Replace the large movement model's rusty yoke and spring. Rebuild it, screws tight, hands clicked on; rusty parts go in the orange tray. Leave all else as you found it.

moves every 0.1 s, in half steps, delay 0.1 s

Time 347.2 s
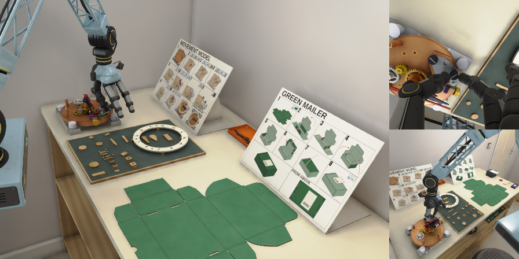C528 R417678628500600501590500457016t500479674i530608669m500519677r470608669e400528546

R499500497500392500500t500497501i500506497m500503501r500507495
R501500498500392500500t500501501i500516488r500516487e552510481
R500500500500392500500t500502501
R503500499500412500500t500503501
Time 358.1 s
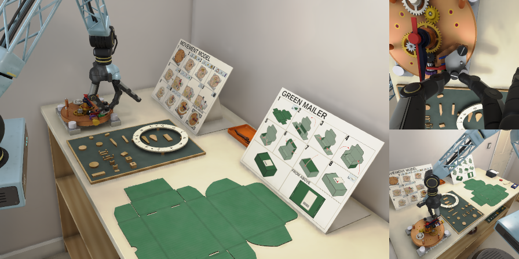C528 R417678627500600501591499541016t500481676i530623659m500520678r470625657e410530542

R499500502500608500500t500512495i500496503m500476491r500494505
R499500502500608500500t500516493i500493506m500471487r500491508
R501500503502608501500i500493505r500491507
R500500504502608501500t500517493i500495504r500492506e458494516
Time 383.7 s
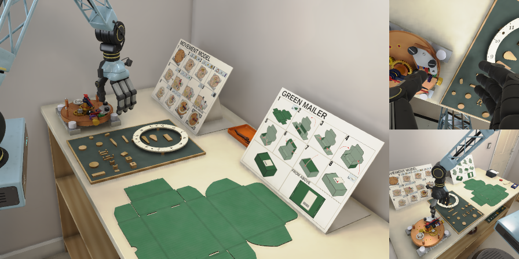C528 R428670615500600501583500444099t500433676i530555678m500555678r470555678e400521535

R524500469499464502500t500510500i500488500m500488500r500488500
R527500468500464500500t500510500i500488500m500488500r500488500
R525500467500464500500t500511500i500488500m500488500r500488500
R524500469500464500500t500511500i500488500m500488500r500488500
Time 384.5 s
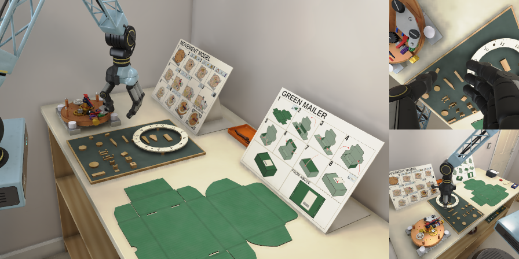C528 R439670602500600501600500491053t500456676i530532678m500532678r470532678e408519525

R525500467500464500500t500508500i500500501m500499500r500500501
R527500468500464500500t500504499i500497499m500497499r500497499e527500473
R526500470500464500500t500501500i500499500m500499500r500499500
R527500468498464499500t500503500i500499500m500500501r500499500
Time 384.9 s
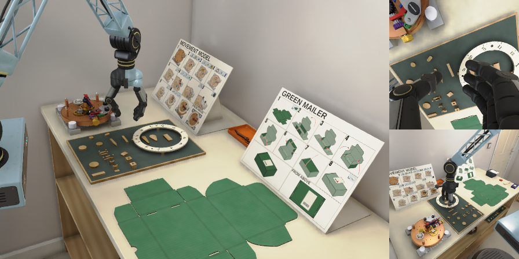C528 R444670596500600501599500517043t500463675i530530678m500530678r470530678e413519520

R525500467498466499500t500504500i500498500m500499500r500498500
R524500469500466500500t500512498i500494499m500495499r500494499
R525500467499464502500t500502500i500501500m500501500r500501500
R527500468500464500500m500502500
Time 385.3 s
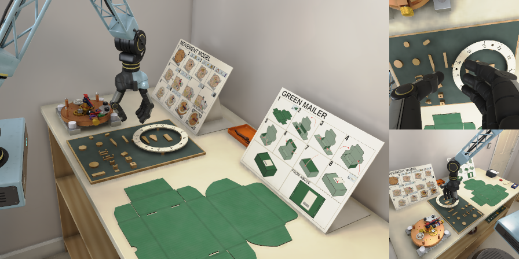C528 R449670590500600500591500540034t500470675i530527677m500527678r470527678e416519515

R526500470500464500500t500497501
R527500468500464500500
R527500468500464500500
R525500467500464500500
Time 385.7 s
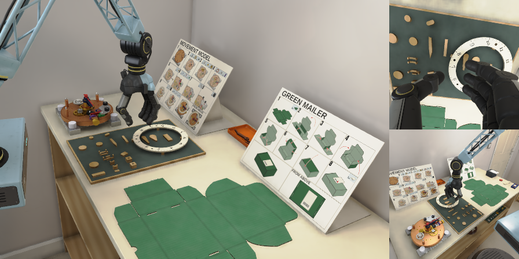C528 R455670583500600500578500562040t500467676i530530678m500531678r470530678e420519509

R523502468500464500500
R525506467500466500500
R525514472500468500500
R522520475500470500500
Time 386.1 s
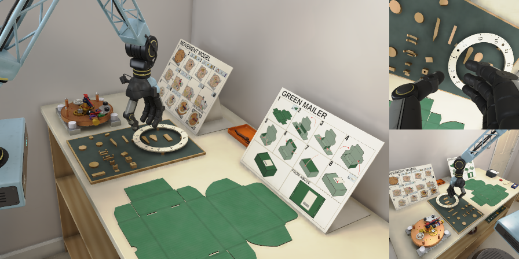C528 R460671577500600500561500579040t500467676i530531678m500531678r470531678e424519504

R515528480498478499500
R509532489500486500500
R504532495500494500500
R501528498
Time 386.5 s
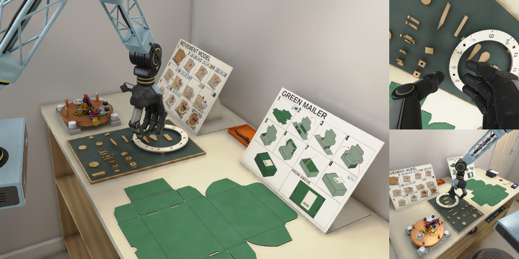C528 R462678574499600500551500586040t500467676i530531678m500531678r470531678e429522504

R500524500
R500518500
R501510498
hold
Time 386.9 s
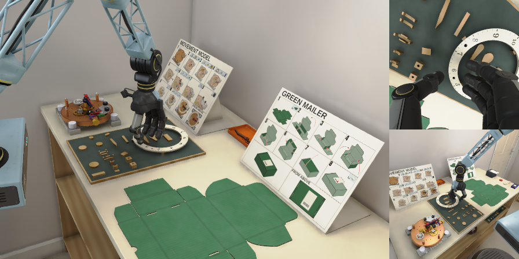C528 R462681574499600500551500586040t500467676i530531678m500531678r470531678e431524506

hold
hold
R500516500
R500532500e519518511
R500540500e522522514
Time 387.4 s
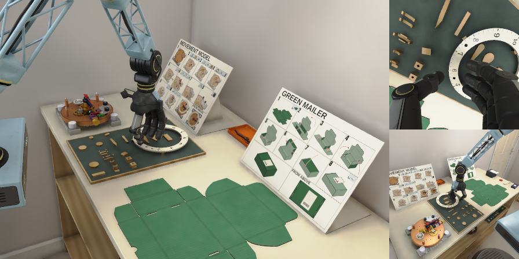C528 R462684574500600500551500586040t500467676i530531678m500531678r470531678e432526508

R500534500e518518514
R498526499e511514514
R500522500
hold
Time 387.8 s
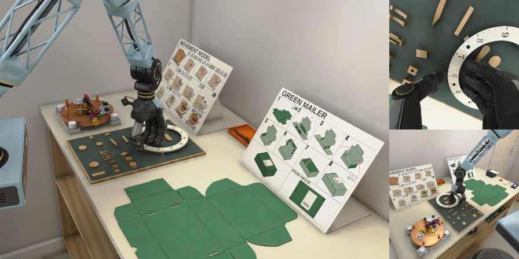C528 R462690574499600500551500586040t500467676i530531678m500531678r470531678e435529510

hold
hold
Rt500503500i500497500m500497500r500497500
Rt500505500i500495500m500495500r500495500
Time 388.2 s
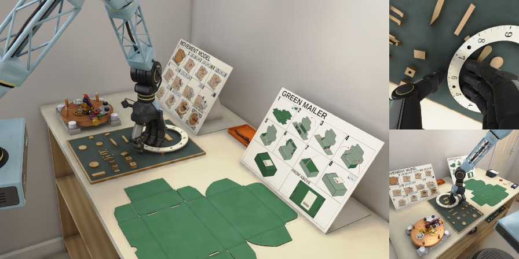C528 R462691574500600500551500586039t500468676i530530678m500530678r470530678e435529510

hold
Rt500505500i500495500m500495500r500495500
Rt500505500i500495500m500495500r500495500
Ri500495500r500495500
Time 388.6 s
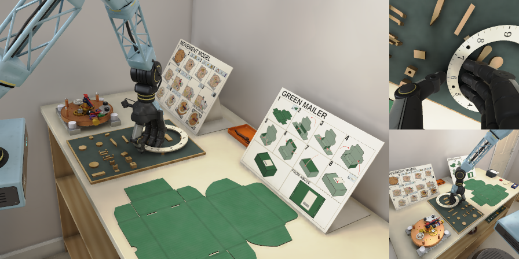C528 R462691574500600500551500586028t500473676i530525678m500524678r470525678e435529510

Rt500499500i500500499m500495500r500499500
Rt500499500i500501500m500495500
Rr500501500
Rm500495500
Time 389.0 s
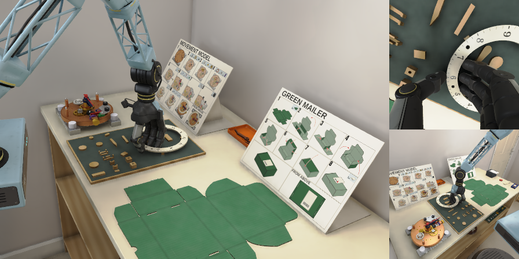C528 R462691574500600500551500586024t500472676i530525678m500519678r470525678e435529510

Rm500495500
hold
Rt500507498i500496499m500498499r500496499
Rt500519494i500490497m500492497r500490497
Rt500530487i500484495m500487494r500484494
Rt500531486i500484494m500484493r500483494
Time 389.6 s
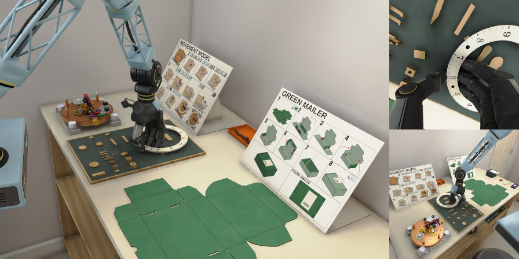C528 R462691574500600500551500586019t500475676i530524678m500517678r470523678e435529510

Rt500530486i500483494m500483493r500482494
hold
Rm500483493
Ri500483494
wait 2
R500496500
R500494500
R500490500
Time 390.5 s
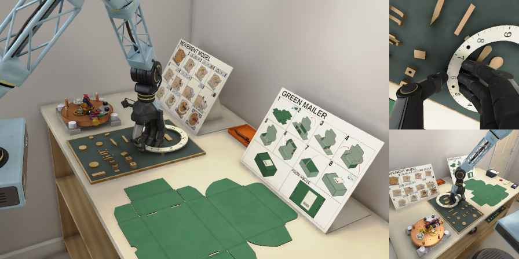C528 R462690574500600500551500586017t500476675i530523678m500516678r470523678e435529510

R500490500
R500484500
R500480500
R500476500
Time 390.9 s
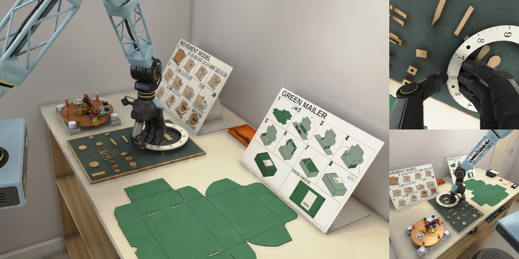C528 R462687574500600500551500586017t500476675i530523678m500516678r470523678e434527509

R498478499
R500486500
hold
R500498500
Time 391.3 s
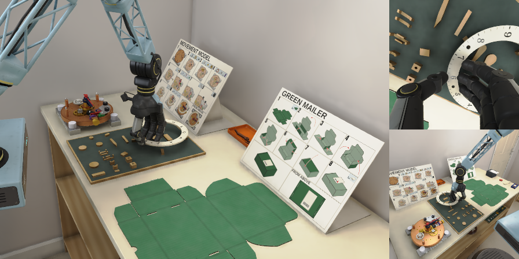C528 R462685574500600500551500586017t500476675i530523678m500516678r470523678e432526507

hold
hold
hold
R503476499
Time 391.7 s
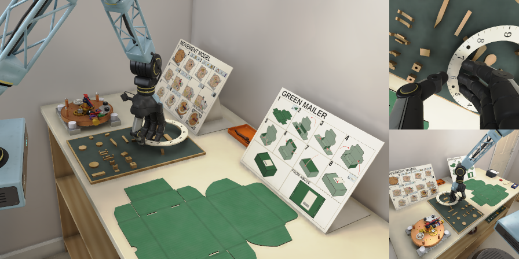C528 R462684574500600500551501586017t500476675i530523678m500516678r470523678e432526507

R500450500
R494426504
R483424508500502500500
R465428520500506500500
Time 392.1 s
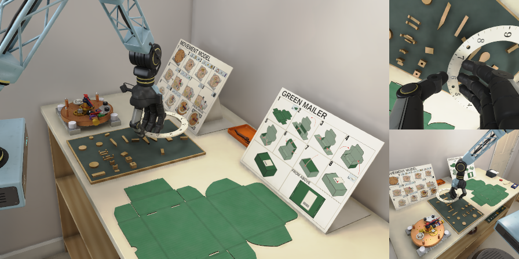C528 R461672575500600500552500586017t500476675i530523678m500516678r470523678e425520503

R445440531501512503500
R423462545501514503500
R412484551501516503500
R404496554501518503500
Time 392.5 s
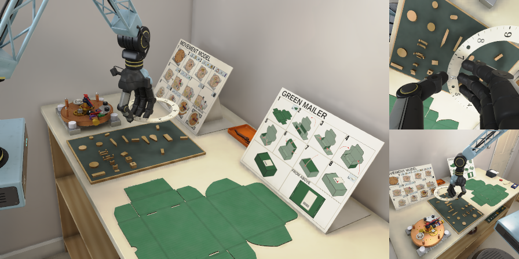C528 R447664583499600500559500581017t500476675i530523678m500516678r470523678e416515505

R402498553501518503500e473496532
R402498553501518503500
R404500554501518503500
R402500555501518503500t500529487m500482492
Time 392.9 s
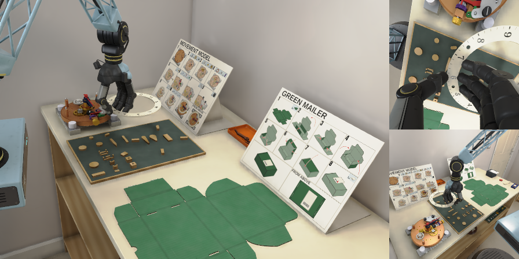C528 R425664595497600501570501571017t500476675i530523678m500516678r470523678e410514512

R402498555501518503500
R402498555503518503500
R404498554504516502500
R404500554504516502500
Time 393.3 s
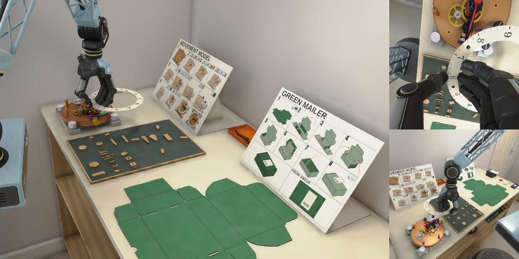C528 R407663605496600502578502563017t500476675i530523678m500516678r470522678e403515520

R402500555501518503500
R402500553501518503500
R407498553504516502500
R422498542504514502500
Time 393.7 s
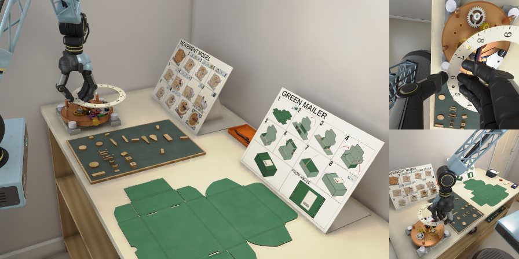C528 R388664616496600503585502553017t500476675i530523678m500516678r470522678e396516528

R442500532502510501500
R470500518502506501500
R489498506
hold
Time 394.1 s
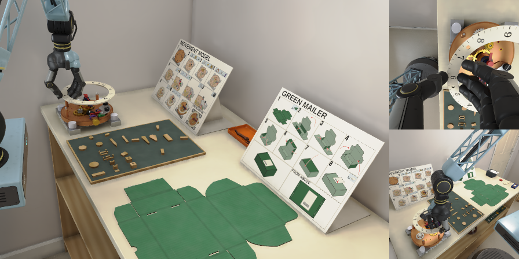C528 R380664620495600504587502549017t500476675i530523678m500516678r470522678e393517532

hold
hold
R498510499499498502500
R496518498497498501500e515512515
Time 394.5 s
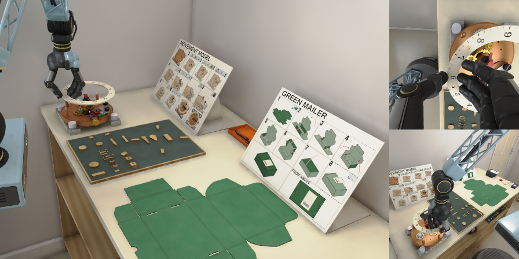C528 R379664620495600504587503549017t500476675i530523678m500516678r470522678e393517532

R498526499
R498524499
R499524497
R500522500
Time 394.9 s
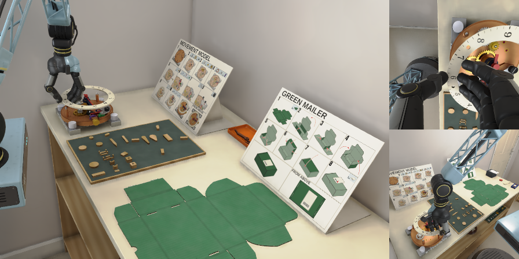C528 R379669620494600503587503549017t500476675i530523678m500516678r470522678e395520535

R502524501
R500522500
R498514499
hold
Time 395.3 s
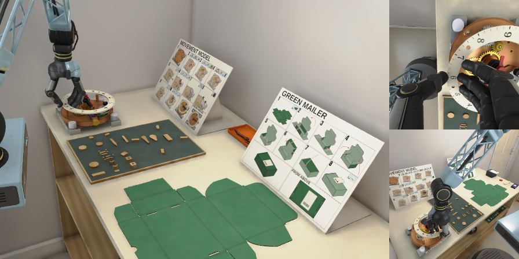C528 R379674620494600503587503549017t500476675i530523678m500516678r470522678e396522538

hold
hold
hold
R498498505
R494498513
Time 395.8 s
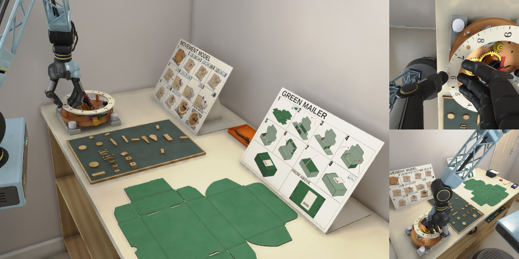C528 R379673621494600503587503549017t500476675i530523678m500516678r470522678e396522538

R491498520
R489498521
R489498519
R490500518
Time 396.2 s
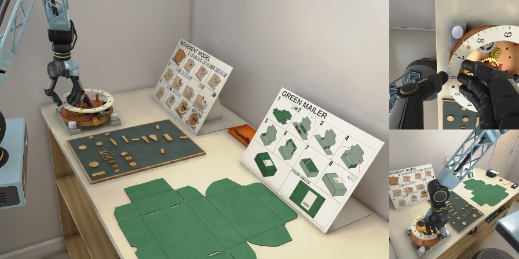C528 R377673625494600503587503549017t500476675i530523678m500516678r470522678e395523541

R493500512500500500500
hold
hold
hold
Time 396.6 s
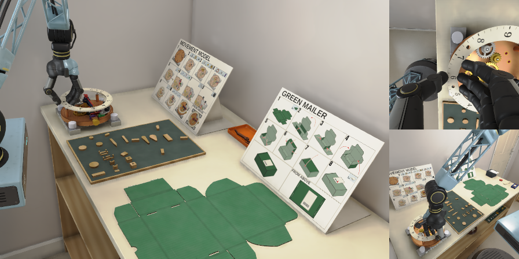C528 R376673626494600503587504549017t500476675i530523678m500516678r470522678e395524542

R500502500
R500506500499500497500
R498506499497500497500
R498506499497500497500
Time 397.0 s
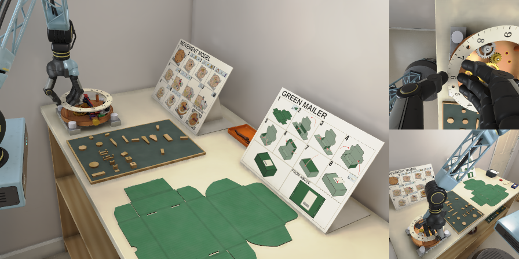C528 R376674626495600502587503549017t500476675i530523678m500516678r470522678e394524543

R500506500498500495500
R500506500498500495500
R497506501498500495500
R498506499
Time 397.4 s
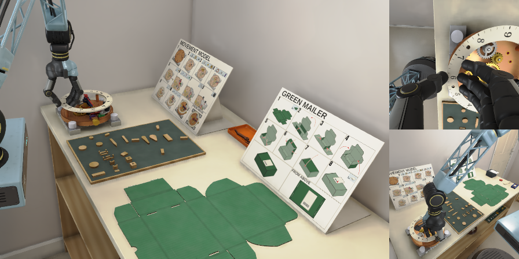C528 R376676626498600500587501549017t500476675i530523678m500516678r470522678e392525545

R500504500499500497500
R500502500
hold
hold
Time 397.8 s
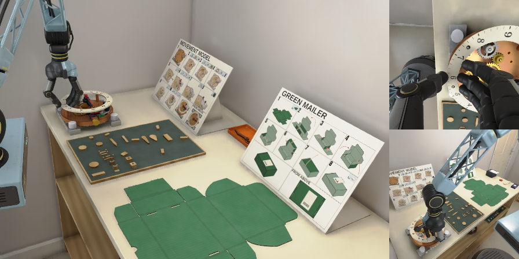C528 R376676626499600500587501549017t500476675i530523678m500516678r470522678e392525546

R500502500
R500504500
R500504500
R500504500
hold
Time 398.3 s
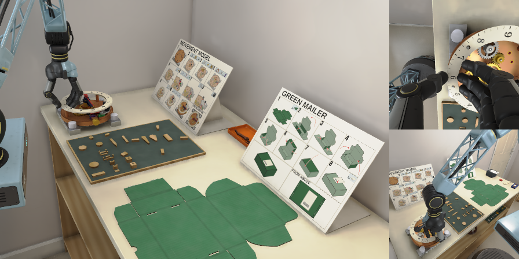C528 R376677626499600500587501549017t500476675i530523678m500516678r470522678e392526546

hold
hold
Rt500522491i500487495m500486494r500486495
Rt500508498i500495499m500495499r500495499
Rt500499500i500501500m500501500r500501500
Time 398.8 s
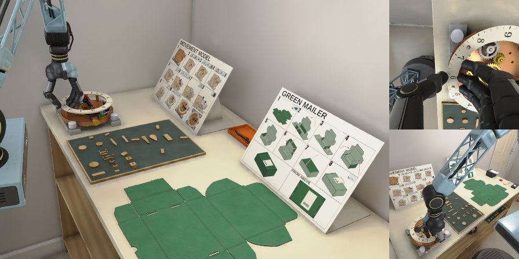C528 R376677626499600500587501549018t500475675i530523678m500516678r470522678e392526546

hold
Ri500501500r500501500
Rt500500499i500501500m500501500r500501500
Rt500498500i500503500m500503500r500503500
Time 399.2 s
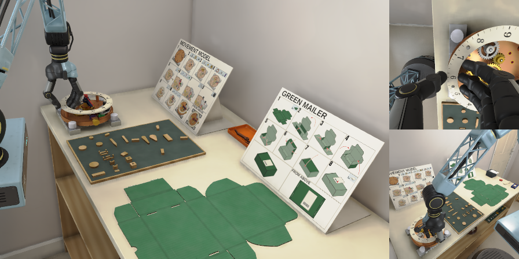C528 R376677626499600500587501549022t500473676i530525678m500518678r470524678e392526546

Rt500493500i500507500m500510500r500507500
Rt500492500m500512500r500506500
Rt500495500i500504500r500504500
Rt500499500i500501500
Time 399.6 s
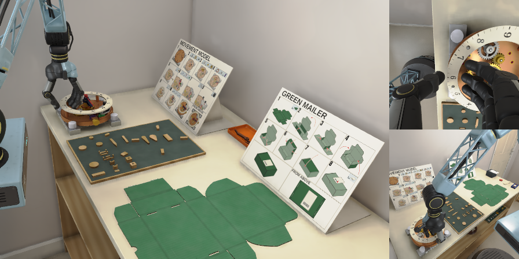C528 R376677626499600500587501549039t500466676i530531678m500529678r470530678e392526546

Ri500499500
R500498500
R500490500
R501478498
R501462498
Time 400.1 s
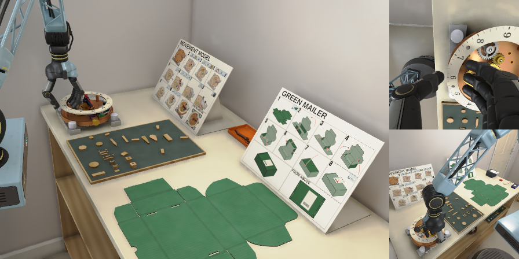C528 R375676626499600500587501549040t500467676i530531678m500531678r470531678e391525545

R501452498
R500450500
R500458500
R499474502
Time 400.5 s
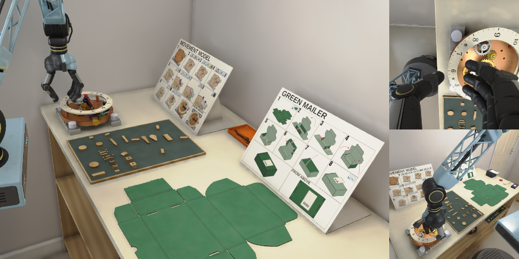C528 R376667626499600500587500549040t500467676i530531678m500531678r470531678e390521540

R500490500
hold
hold
R500472500t500496500i500504500m500504500r500504500
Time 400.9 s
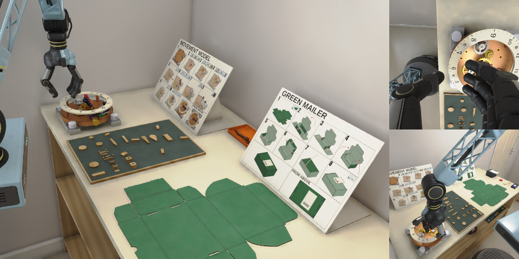C528 R376665626499600500587501549040t500467676i530531678m500531678r470531678e390520539

R498446499t500493500i500507500m500507500r500507500
R492422492t500490500i500510500m500510500r500510500
R483418484t500488500i500511500m500511500r500511500
R466418472t500487500i500512500m500512500r500512500
